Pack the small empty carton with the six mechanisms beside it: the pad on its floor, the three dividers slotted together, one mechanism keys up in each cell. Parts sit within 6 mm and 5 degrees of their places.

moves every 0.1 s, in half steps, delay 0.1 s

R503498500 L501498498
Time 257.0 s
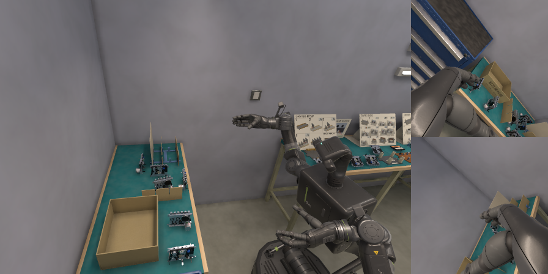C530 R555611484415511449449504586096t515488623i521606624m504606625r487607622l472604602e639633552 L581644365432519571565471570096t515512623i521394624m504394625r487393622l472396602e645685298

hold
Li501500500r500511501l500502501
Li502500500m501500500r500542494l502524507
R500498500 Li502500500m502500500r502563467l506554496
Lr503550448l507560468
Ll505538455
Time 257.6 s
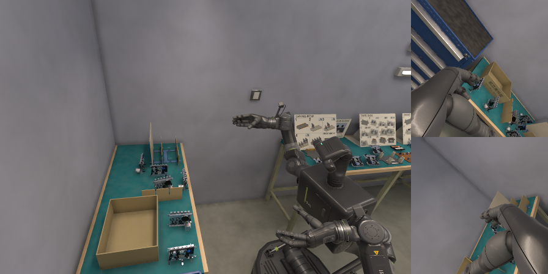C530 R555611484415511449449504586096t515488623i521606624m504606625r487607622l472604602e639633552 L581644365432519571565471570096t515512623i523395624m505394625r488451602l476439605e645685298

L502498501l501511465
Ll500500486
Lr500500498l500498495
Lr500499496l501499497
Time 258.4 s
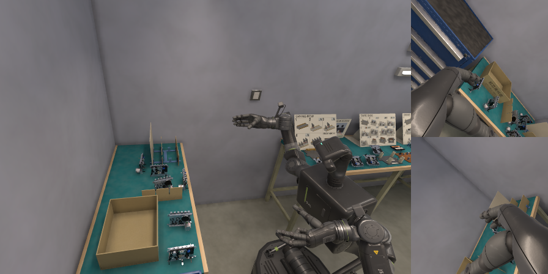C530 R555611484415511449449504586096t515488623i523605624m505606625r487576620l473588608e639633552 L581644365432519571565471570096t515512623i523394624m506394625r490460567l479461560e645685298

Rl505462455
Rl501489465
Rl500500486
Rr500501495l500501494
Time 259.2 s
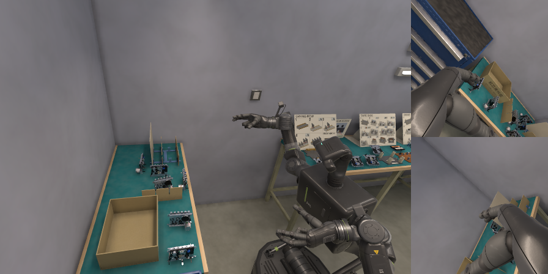C530 R555609484415511449449504586096t515488623i523606624m506606625r490540566l479539560e640631551 L582641365432519571565471570096t515512623i523394624m506394625r490460566l479461560e645683299

R506454502e518444499 L506454499e515464510
R504446501e520436498 L506446499e513456510
R503444500e518434496 L503444500e507452511
R501450498e517438498 L500450500e510456510
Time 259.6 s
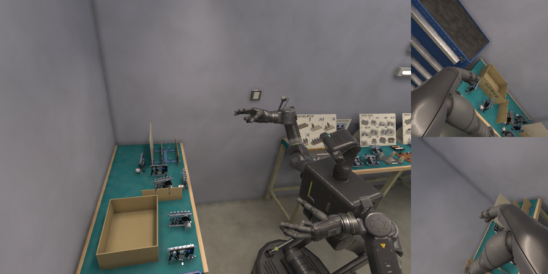C530 R556600484415510449449504586096t515488623i523606624m506606625r490540566l479539560e644618551 L583632365432519571565472570096t515512623i523394624m506394625r490460566l479461560e647674300

R500456500e514442498 L498454499e513460510
R500456500e513442500 L500458500e514462508
R500454500e511442499 L500456500e511460509
R500456500e511444499 L501456498e512460507
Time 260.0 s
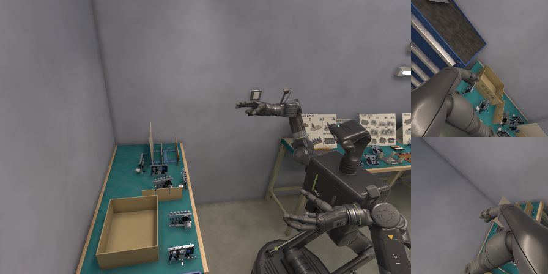C530 R556591484415510449449504586096t515488623i523606624m506606625r490540566l479539560e647606551 L583623365432519571565472570096t515512623i523394624m506394625r490460566l479461560e650666302

R500456500e510444497 L500456497e509460507
R498458499e508446499 L498458499e509462507
R498458499e507446498 L498458499e509460507
R498460499e506448499 L498460499e509462507
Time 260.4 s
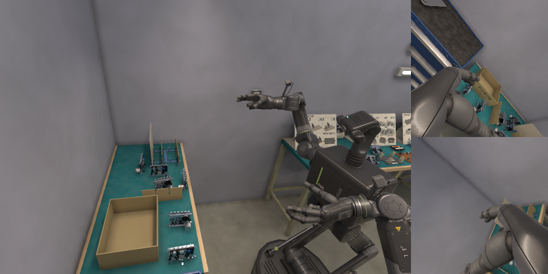C530 R556582484415510449449504586096t515488623i523606624m506606625r490540566l479539560e649596550 L583614365432519571565472570096t515512623i523394624m506394625r490460566l479461560e652658304

R498456499e507446498 L498458499e507460508
R498458499e507446498 L498458499e507460508
R497456498e505446497 L498456499e505458507
R497458498e504450498 L498460499e505462507
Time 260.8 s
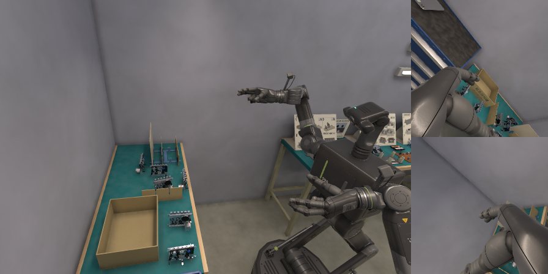C530 R556574484415510449449504586096t515488623i523606624m506606625r490540566l479539560e650585550 L582606365432519571565472570096t515512623i523394624m506394625r490460566l479461560e653650305

R498458499e504452498 L498460499e502462507
R498462499e503452500 L498462499e505464507
R498460499e503450500 L498458499e502460507
R497458498e501450498 L498458499e502460507
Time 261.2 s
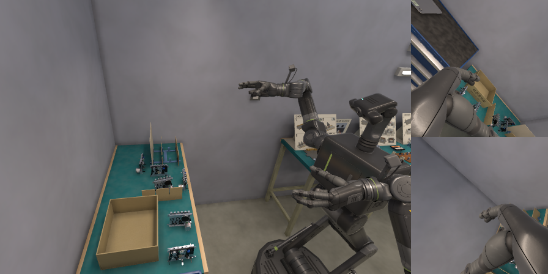C530 R556566484415510449449504586096t515488623i523606624m506606625r490540566l479539560e651575549 L582598365432519571565472570096t515512623i523394624m506394625r490460566l479461560e654643306

R497458498e501452498 L498458499e499462507
R497458498e501452498 L497460498500500497500e499462507
R498458499501500498500e501452498 L497460498e499462507
R498460499e500452500 L498462499e502466507
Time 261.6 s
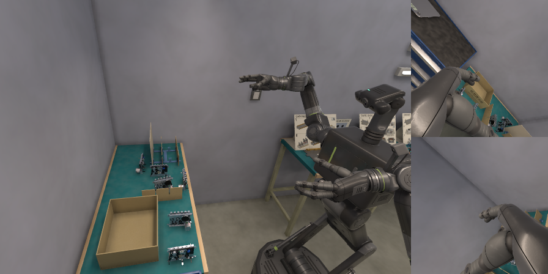C530 R555557484415510449449504586096t515488623i523606624m506606625r490540566l479539560e651565549 L582590365432519571565471570096t515512623i523394624m506394625r490460566l479461560e654635308

R498472499e499460502 L498472499e503476505
R498484499e499476502 L498482499e501488506
R498492499 Le496498505
hold
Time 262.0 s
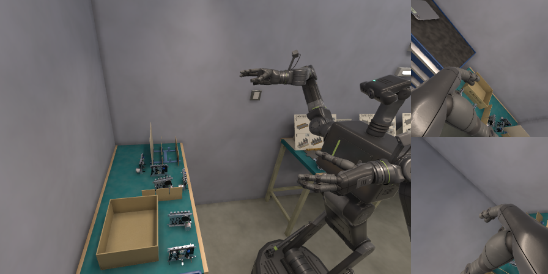C530 R555553484415511449449504586096t515488623i523606624m506606625r490540566l479539560e650560549 L582585365432520571565471571096t515512623i523394624m506394625r490460566l479461560e654632309

hold
hold
hold
hold
B502499500
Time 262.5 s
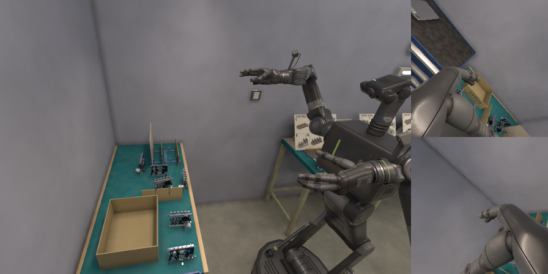C530 R555552484415511449449504586096t515488623i523606624m506606625r490540566l479539560e651560549 L582585365432520571565471571096t515512623i523394624m506394625r490460566l479461560e654632309

B507496499
B515492498
B523488497
B530484497
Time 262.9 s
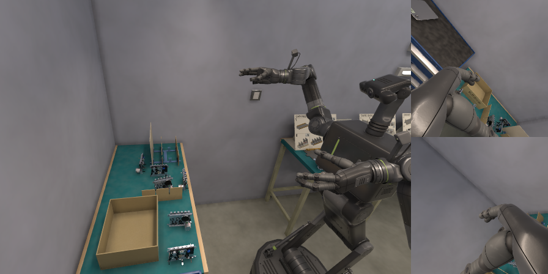C530 R552552485414510449449504586096t515488623i523606624m506606625r490540566l479539560e645559550 L578584366432519571565472570096t515512623i523394624m506394625r490460566l479461560e647632310

B536480496
B542476495
B548473494
B551472494
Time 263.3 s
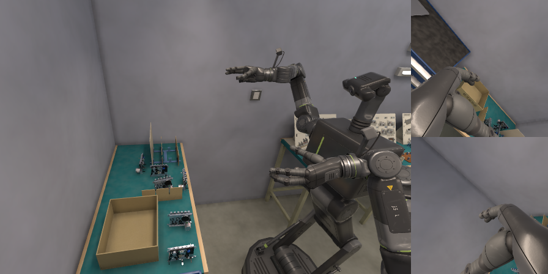C530 R533552490414511450451504587096t515488623i523606624m506606625r490540566l479539560e627559555 L558585371433519572566471569096t515512623i523394624m506394625r490460566l479461560e625632315

B555469494
B559467494
B561467493
B562466492
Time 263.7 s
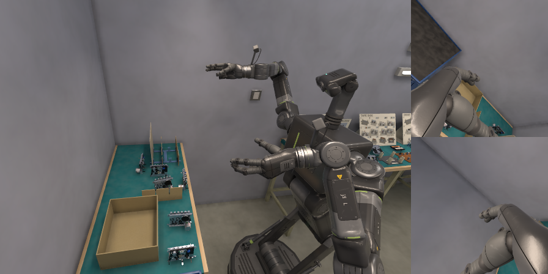C530 R507552499413511452452504588096t515488623i523606624m506606625r490540566l479539560e601560562 L530585379434520573567471568096t515512623i523394624m506394625r490460566l479461560e595632322

B562465493
B561466493
B559467493
B557469493
